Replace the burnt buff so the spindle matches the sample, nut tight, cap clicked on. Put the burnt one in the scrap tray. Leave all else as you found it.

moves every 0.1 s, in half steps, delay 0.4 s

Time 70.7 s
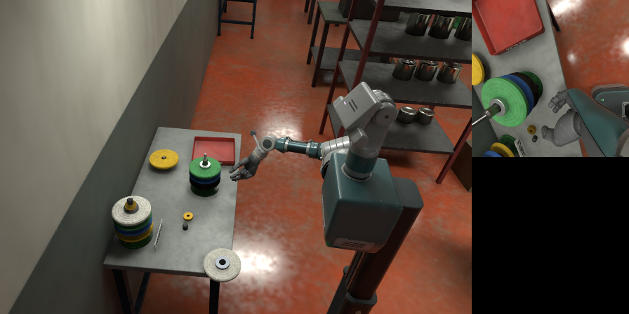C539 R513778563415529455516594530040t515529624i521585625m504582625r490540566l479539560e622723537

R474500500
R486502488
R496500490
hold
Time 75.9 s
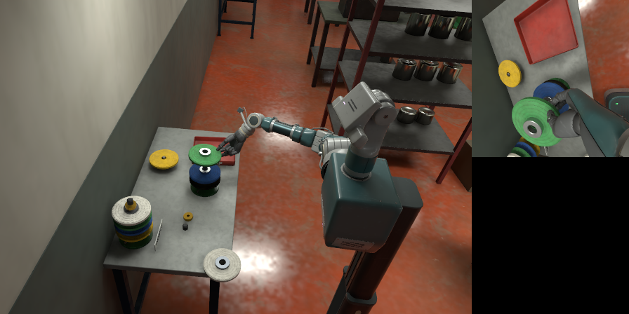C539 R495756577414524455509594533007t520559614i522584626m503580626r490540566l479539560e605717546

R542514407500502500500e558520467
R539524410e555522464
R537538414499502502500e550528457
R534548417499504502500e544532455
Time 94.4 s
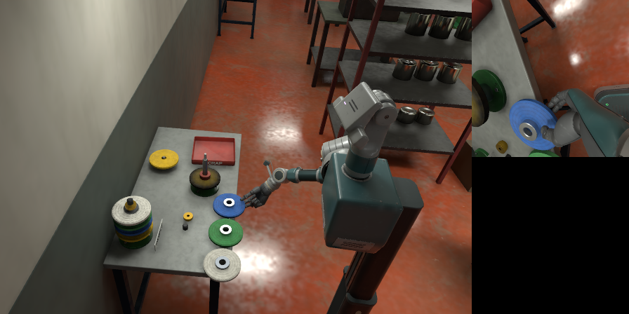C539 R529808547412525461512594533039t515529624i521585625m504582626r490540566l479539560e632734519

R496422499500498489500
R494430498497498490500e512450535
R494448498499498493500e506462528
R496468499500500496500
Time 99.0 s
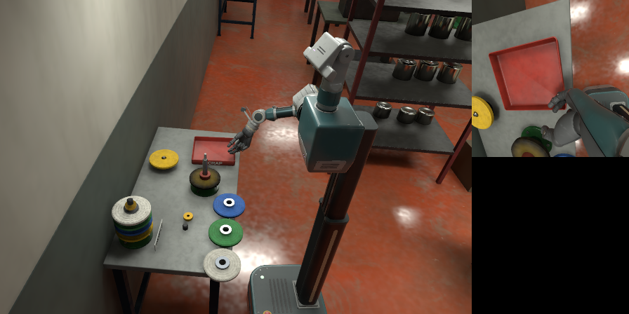C539 R511787619425534443515592536039t515529624i521585625m504582626r490540566l479539560e618717619

R465520417497482503500
R467528433497490501500
R475528455
R483522474500498500500
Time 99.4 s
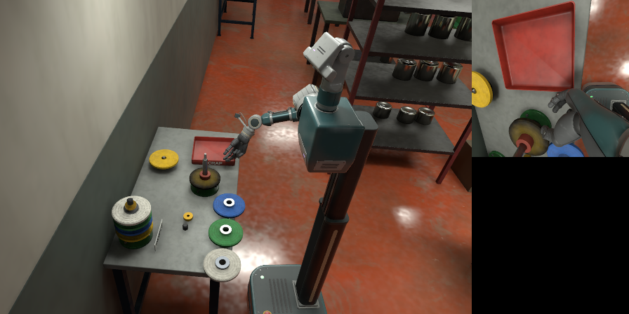C539 R505787603432529433507594534039t515529624i521585625m504582626r490540566l479539560e614720618

R492512488
R498504495
hold
R501500498
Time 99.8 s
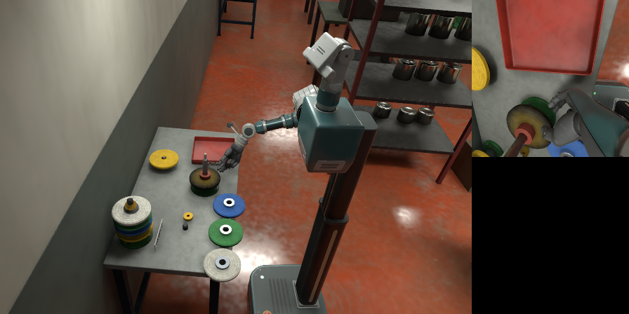C539 R499793590437528428504594533039t515529624i521585625m504582626r490540566l479539560e607727616

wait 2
R495496491
R489494485
R486494481
R487496484
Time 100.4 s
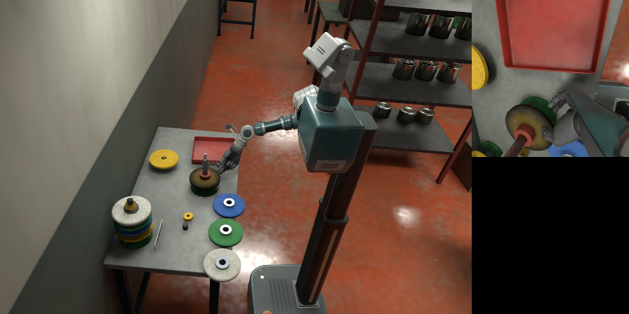C539 R498794589437528427504594533039t515529624i521585625m504582626r490540566l479539560e605729615

R489498485
R489498485
R489494485m500500499
R489492485i500500501m500499499
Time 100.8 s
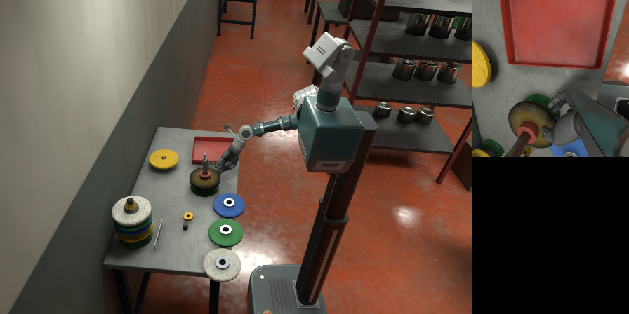C539 R495793586437528428504594533039t515529624i521585625m504582626r490540566l479539560e604730615

hold
R498498495i500499501m499498500
Ri500499500m499497500
hold
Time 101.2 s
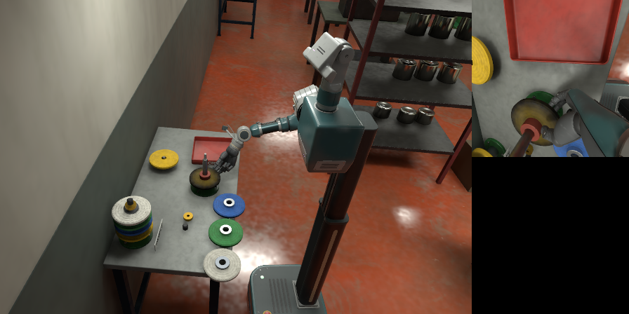C539 R493793583437528427504594533040t515529624i521586625m504582625r490540566l479539560e602731614

Rm500497500
Rm501498500
Rm502499501
R501498496m502500501
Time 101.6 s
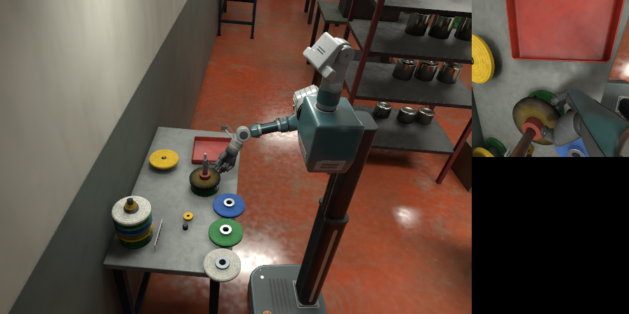C539 R492792583437528427504594533039t515529624i521586626m503581625r490540566l479539560e601732614

Rm502500501
Rm501501500
Rm499500499
R501500498m498500498
Rt501518498i500487500m498489499
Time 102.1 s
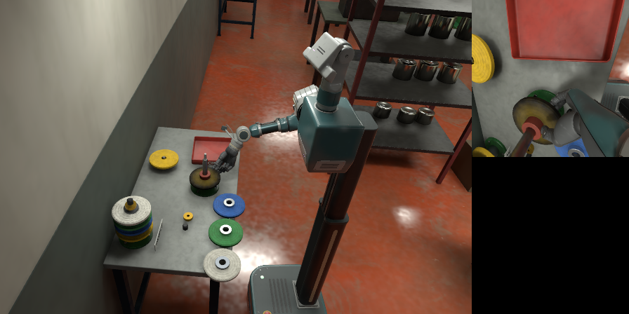C539 R492792583437528427504594533039t515529624i521585626m505582626r490540566l479539560e601732614

Rt504530489i500488500m498489499
Rt505531487i500487500m499491501
Rt506527485i500486499m500490500
R501496496501500503500t506526481i501485498m501490500
Rt506526479m502489498
Rm502486496
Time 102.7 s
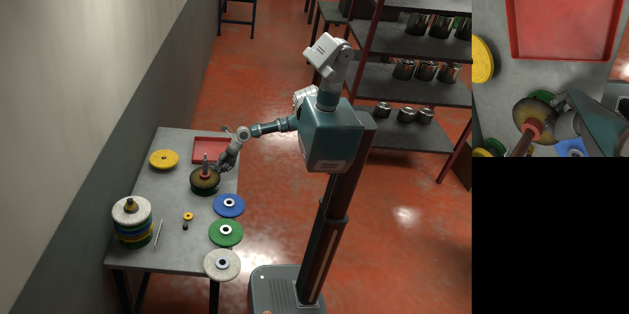C539 R493793583437528427504594533013t518549620i521579626m503575625r490540566l479539560e601732614

Rt503524480m502486496
hold
Rt501522481i499482497m501486496
hold
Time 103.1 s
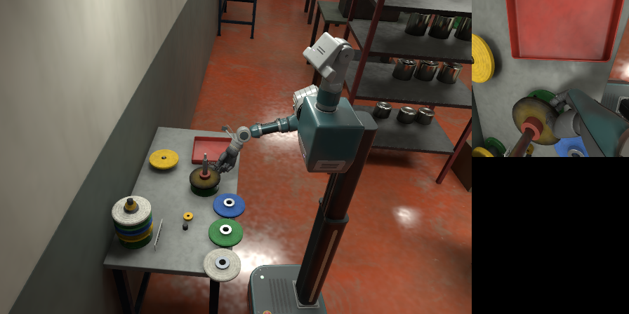C539 R493793582437528428503594533007t521556616i522580627m504576627r490540566l479539560e602732614

hold
hold
R501500496498500506500
R503498497496502511500
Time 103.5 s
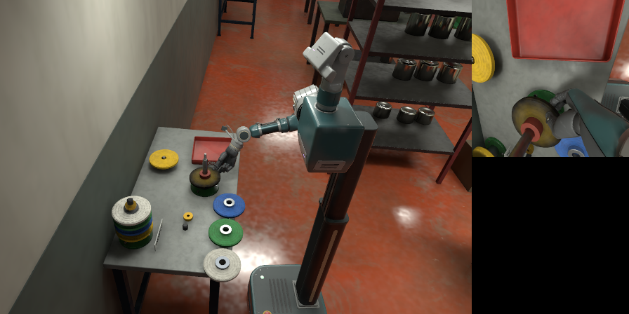C539 R493793582437528427503594533007t521556616i523580626m505576627r490540566l479539560e602732614

R505496498494502515500
R506490496494502515500
R504472495496500511500
R501454496e511480515
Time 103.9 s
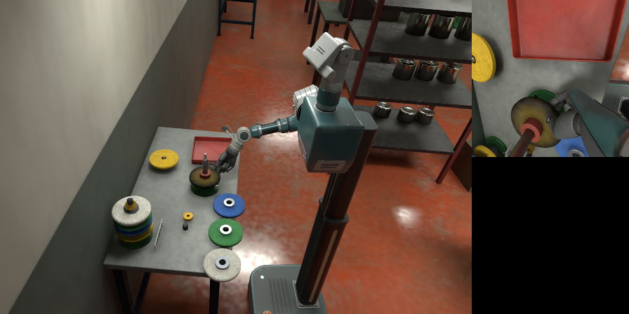C539 R493793582436525427501595532007t520556615i523580626m505576627r490540566l479539560e602732614

R501446496499500502500
R500444496
R500446494
R500446496
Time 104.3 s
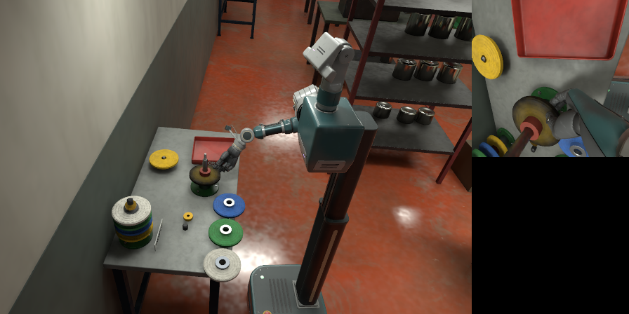C539 R493788582434518427493595529007t521556615i522580626m505576627r490540566l479539560e606732612

R500446496
R500444496
R500440494503500499500
R499434493506500496500
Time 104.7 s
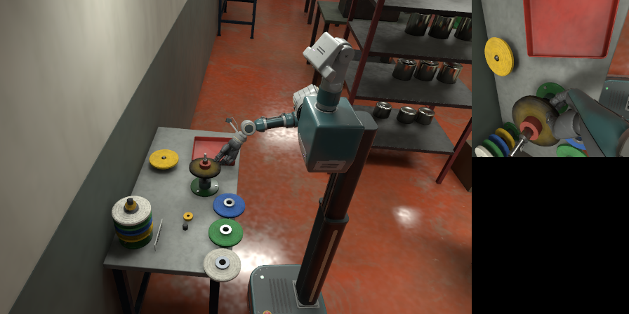C539 R493777582434518427493595530007t521556615i522580626m505576627r490540566l479539560e608727616

R499430493506500496500e489468528
R498428499507498494500e486466529
R501438520506498496500e490468524
R500452543503498497500
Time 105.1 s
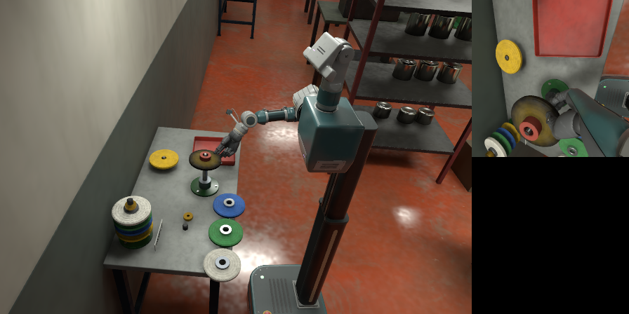C539 R493765582434520428495595531007t521556615i522580626m505576627r490540566l479539560e608723619

R503476568
R504494586500498500500
R505510595
R503518594499498502500
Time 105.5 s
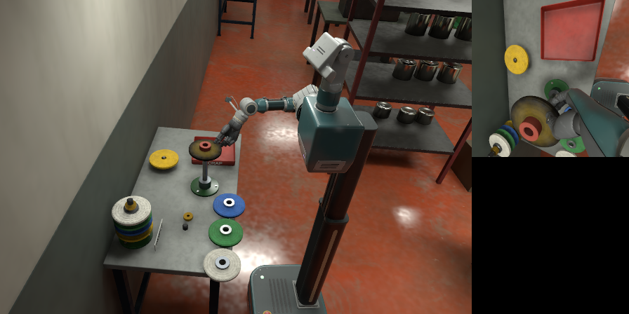C539 R493751585435526428498593536007t521556615i522580626m505576627r490540566l479539560e606717624

R502530587500496500500
R501542582503496499500
R501552578
R503560572503498499500
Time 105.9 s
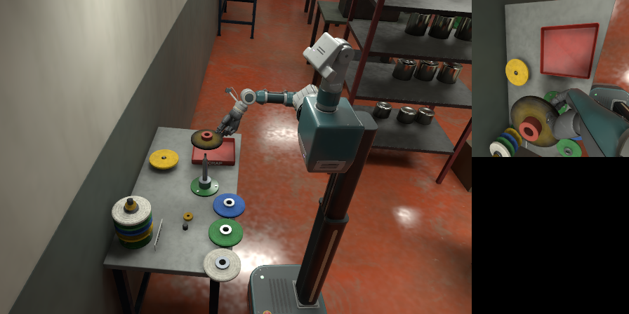C539 R494751604436527428498593536007t521556615i522580626m505576627r490540566l479539560e607714626

R502566565503496499500
R501568563503498499500
R502570564503498499500
R503568562503498497500
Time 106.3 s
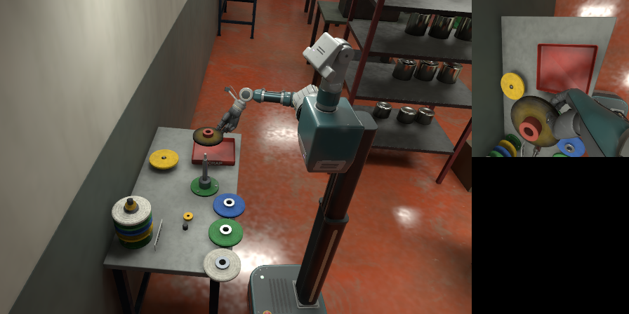C539 R494761622438528426498593537007t521556615i522580626m505576627r490540566l479539560e605715626

R503564557503498497500
R501558552
R502544538503500499500
R504528523
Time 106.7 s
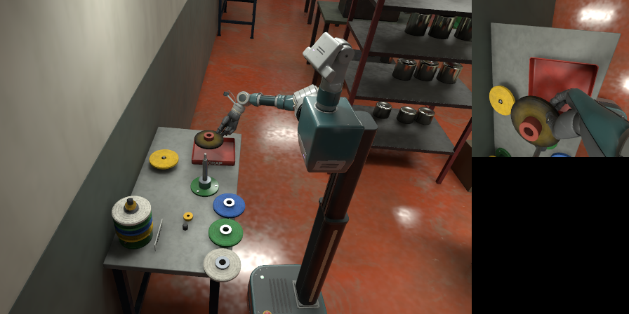C539 R494777637441529425498593538007t521556615i522580626m505576627r490540566l479539560e597719626

R503512510503500499500
hold
hold
hold
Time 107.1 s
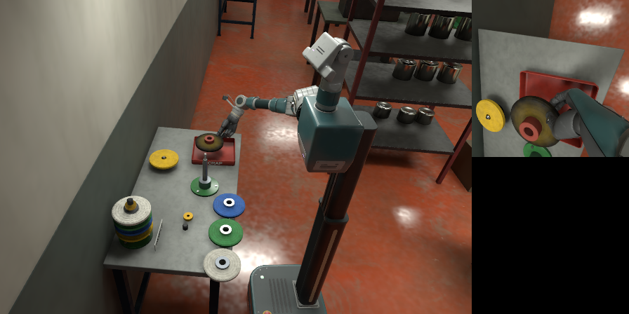C539 R494788647442531424498592539007t521556615i522580626m505576627r490540566l479539560e587723625

hold
R503498499499500502500
R504502495500500500500
R503512488501500498500
R504524484503500497500
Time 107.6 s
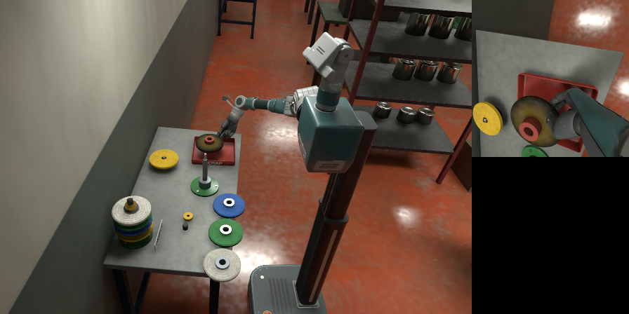C539 R494790647443532424499592540007t521556615i522580626m505576627r490540566l479539560e585723625

R502532486507500494500
R500532489509500495500
R500528494506500496500
R501520496503500497500
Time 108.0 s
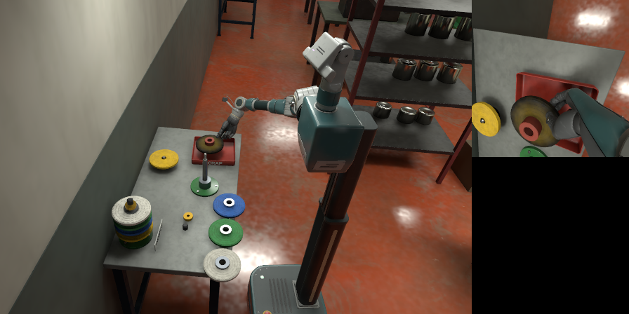C539 R494792646443533425500592540007t521556615i522580626m505576627r490540566l479539560e585724624

R501514496503500497500
R503510497
hold
hold
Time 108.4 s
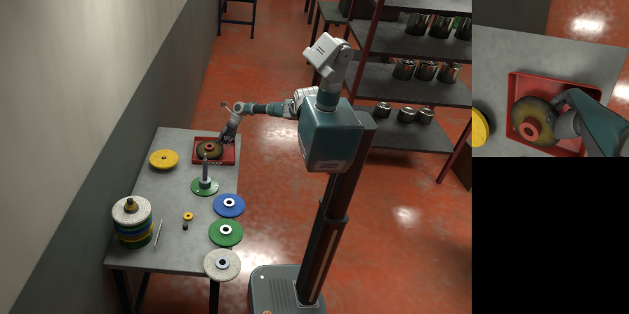C539 R494799645445539426503589545007t521556615i522580626m505576627r490540566l479539560e583726623

hold
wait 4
Rt496483505i500507500m500506500
Rt498479506i500510500m500510500
R503496499t501471509i500514499m500511500
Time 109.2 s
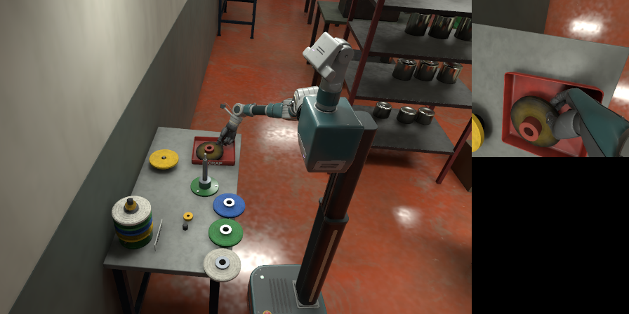C539 R494801645445540427504589546007t521556615i522580626m505576627r490540566l479539560e582726622

Rt502470506i500506499m501511499
Rt499471503i500497500m501508500
Rt497478500i500493501m501504501
Ri500494501m500501502
Rt498495499i500495500m499497502
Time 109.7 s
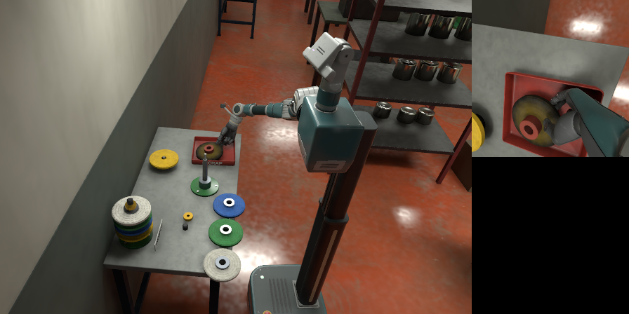C539 R494801645445540427504589546033t519537621i522589626m505581627r490540566l479539560e582726622

Rt499499500i500493500m499495501
Ri500493500m498494500
Rm499494498
R501498496502500501500i501497500m500499499
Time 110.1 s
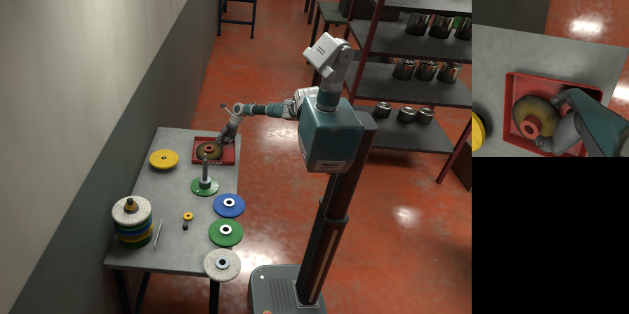C539 R494801645445540427504589546061t518508624i522587626m506583627r490540566l479539560e582726622

Ri501501500m501503499
Ri501506499m501505500
Ri500509499m501503500
Ri499509499
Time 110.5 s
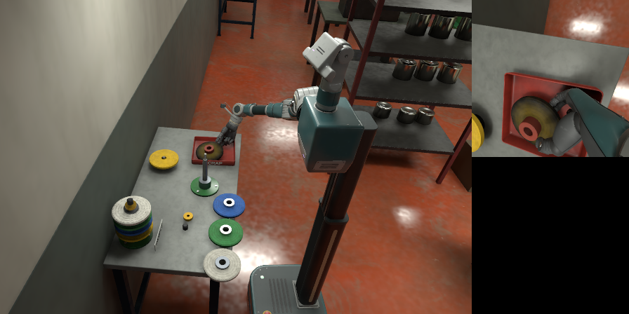C539 R494801645445540427504589546056t517507624i522581626m504576628r490540566l479539560e582726622

R501498496503500497500i499503500m500502500
R500498494509500495500i499497501m500502500
R500498494515500491500i500495501m500503500
R500500494519500486500i500496501m500502500e500476515
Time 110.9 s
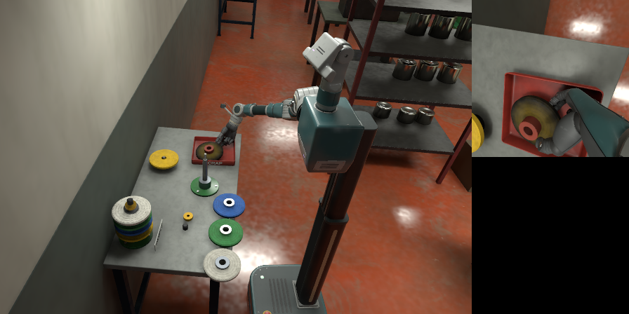C539 R494801645445541427504589546060t517507624i523585626m505579627r490540566l479539560e582726622

R497500492523500481500i500497500
R497500492525500480500i500496500m499500500
R497500492526500483500i500495499m499499500
R499502493524502484500i501495499
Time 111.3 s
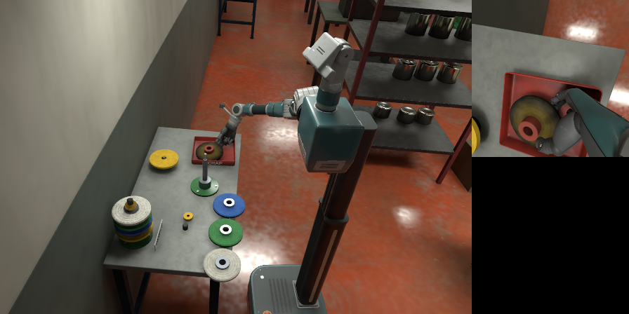C539 R494801644447547429507585552061t517507624i522587626m506580627r490540566l479539560e584725623

R500500496518502488500m500499500
R504498501512500492500i501500500
R511498511i500504501
R517498518i499505501
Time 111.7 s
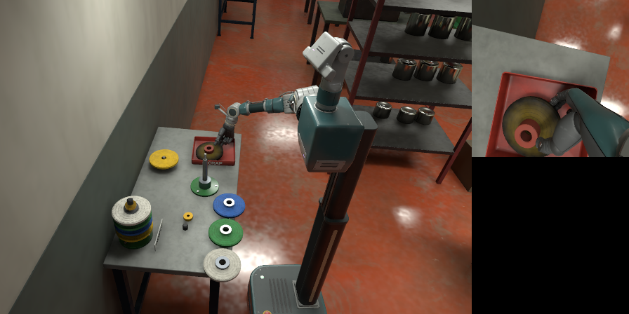C539 R493803644455566440518573566060t517507624i522583626m505581627r490540566l479539560e583719627

R517490516503500499500i498505501
R514480512503500497500i498504500
R509474506503500497500t499497500i499501499m500501499
R504472500503500497500t499495500i500499499
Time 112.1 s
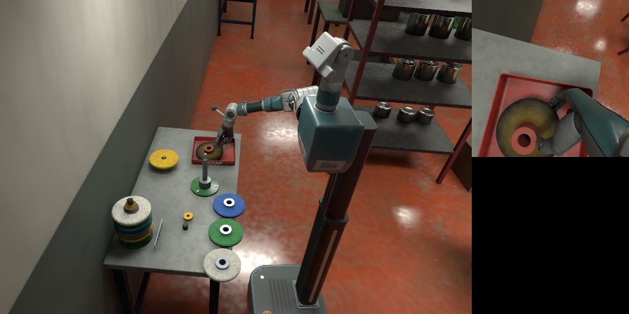C539 R494803645459574446523565572059t517507624i523582626m505580627r490540566l479539560e581717628

R501480496t499494500i500498499m499501499
R501490498t499496500
hold
Rm500501500
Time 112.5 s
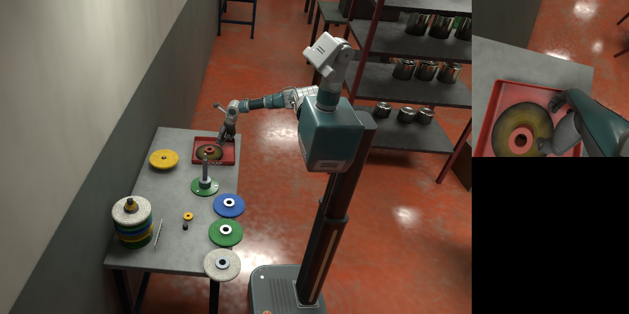C539 R497800648460576448524563574062t517507624i521587626m505580627r490540566l479539560e583714630

Rt499503500i502503500m502508500
R503492497505498498500t499500500i502507500m502511500
R501484496510498496500i502506500
R500472496515496491500
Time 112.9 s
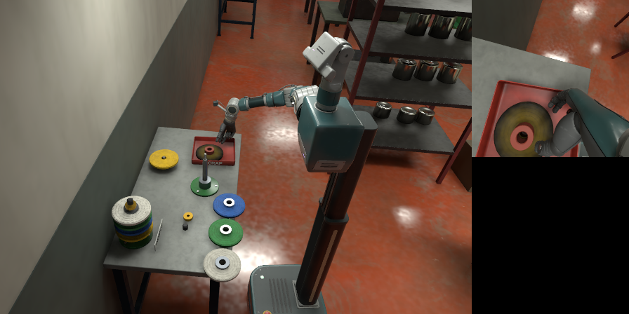C539 R497798648461576449524562574067t516501624i521585625m504581626r490540566l479539560e583712631

R499462493520494487500
R493460486524494484500
R487466480526494483500
R480474475529494482500
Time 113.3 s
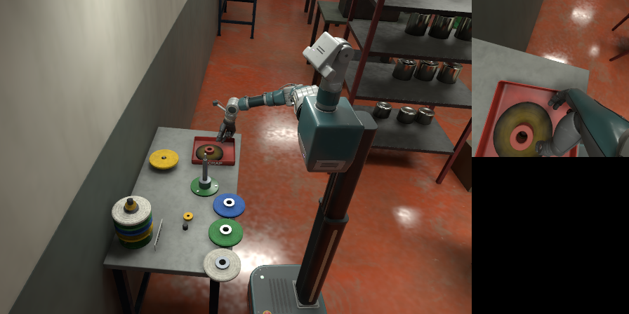C539 R497797648463579451525559577074t515502624i523591625m506591626r490540566l479539560e583710632

R477482471529492482500
R472488467529492482500
R471490465529494482500
R473490465526494483500
